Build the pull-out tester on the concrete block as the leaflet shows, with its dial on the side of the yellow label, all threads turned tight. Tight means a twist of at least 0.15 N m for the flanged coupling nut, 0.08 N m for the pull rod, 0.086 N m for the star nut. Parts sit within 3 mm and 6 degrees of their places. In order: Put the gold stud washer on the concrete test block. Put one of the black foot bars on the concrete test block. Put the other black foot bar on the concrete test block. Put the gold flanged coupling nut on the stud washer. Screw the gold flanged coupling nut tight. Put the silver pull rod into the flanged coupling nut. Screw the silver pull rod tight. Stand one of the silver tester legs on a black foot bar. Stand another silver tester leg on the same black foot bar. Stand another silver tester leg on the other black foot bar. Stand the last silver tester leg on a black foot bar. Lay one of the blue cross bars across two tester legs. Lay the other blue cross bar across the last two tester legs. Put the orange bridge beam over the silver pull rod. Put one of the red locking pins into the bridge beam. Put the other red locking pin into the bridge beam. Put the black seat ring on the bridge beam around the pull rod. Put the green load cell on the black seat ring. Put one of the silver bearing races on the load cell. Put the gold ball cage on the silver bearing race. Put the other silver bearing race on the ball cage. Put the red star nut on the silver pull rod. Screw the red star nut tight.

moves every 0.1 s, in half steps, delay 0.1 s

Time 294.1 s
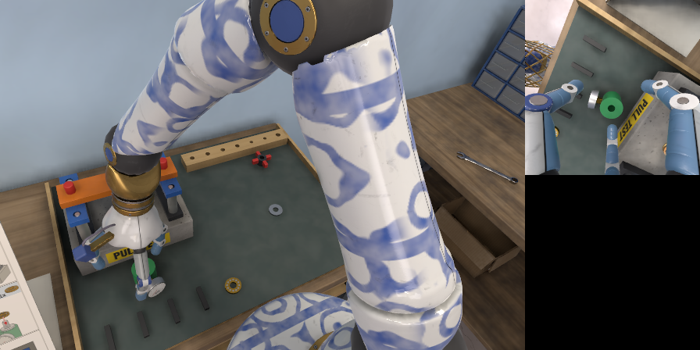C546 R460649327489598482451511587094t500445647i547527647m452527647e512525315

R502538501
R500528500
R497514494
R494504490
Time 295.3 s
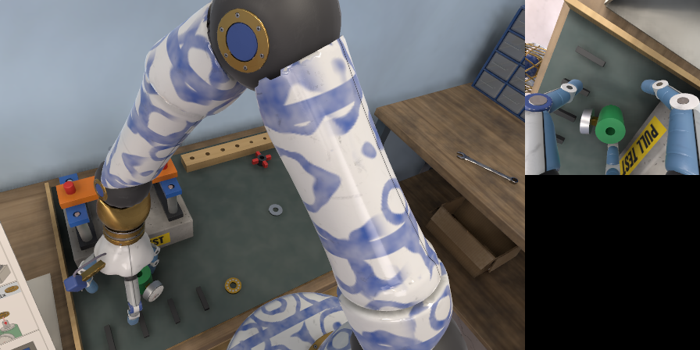C546 R457657320489598483451510587098t500444647i547527647m449531646e506528314

Rm506494500
R502498501
hold
hold
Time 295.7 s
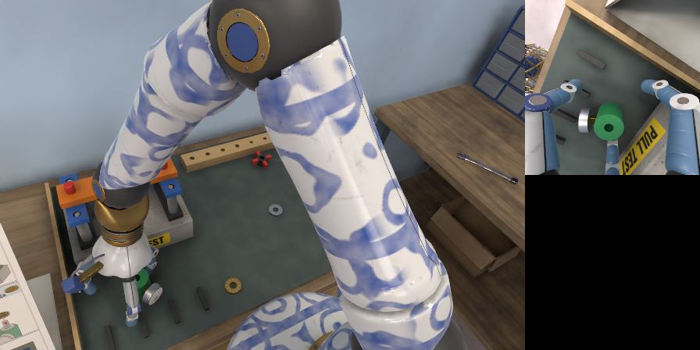C546 R457656320489598482451510587094t500444647i547527647m452528646e507528314

R500480500t500502500i498499500m502497501
R500458500t500507500i493496500m501499501
R503446502501504498500t500511500i490494500m500499500
R505448503503512495500t500510500i490494500m499500500
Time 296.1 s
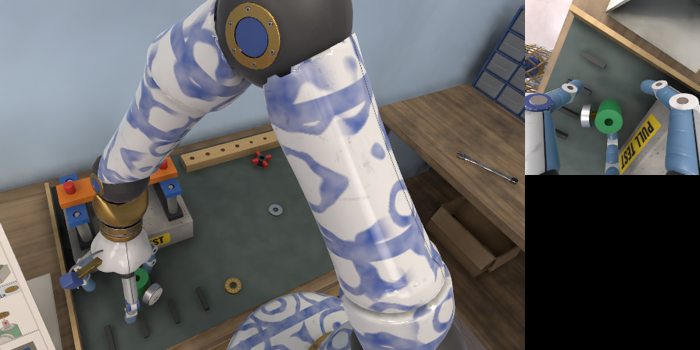C546 R457650320489598482451510587089t500449647i544525647m452528647e510524311

R508466507508526491500t500511500i490494500
R509484512511538485500t500504500i498499500m501500500
R511496513512544486500t500503499i495497498m508495499
R511500513514544487500t500502500i497499500m501499500
